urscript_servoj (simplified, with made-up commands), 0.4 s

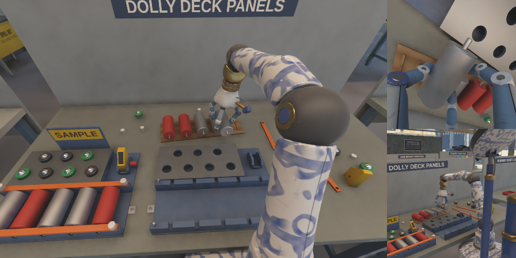R joints 19 25 26 80 -4 78 -90, 547 18 957, -1 12 -99, -9 99 12, 60, tips 0 -42 148, 32 19 147, -31 19 147. Torso joints 388. Base. Camera 23 147 1417, 73 -3 -69, -5 -100 0
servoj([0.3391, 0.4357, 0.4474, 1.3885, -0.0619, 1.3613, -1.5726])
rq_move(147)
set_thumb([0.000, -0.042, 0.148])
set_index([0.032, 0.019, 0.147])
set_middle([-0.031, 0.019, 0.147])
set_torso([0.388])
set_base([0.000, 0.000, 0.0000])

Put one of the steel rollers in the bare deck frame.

servoj([0.3199, 0.1768, 0.4964, 1.7232, 0.0358, 1.2601, -1.4763])
rq_move(174)
set_thumb([0.000, -0.030, 0.146])
set_index([0.028, 0.011, 0.145])
set_middle([-0.027, 0.013, 0.146])
set_base([0.000, 0.000, -0.0001])
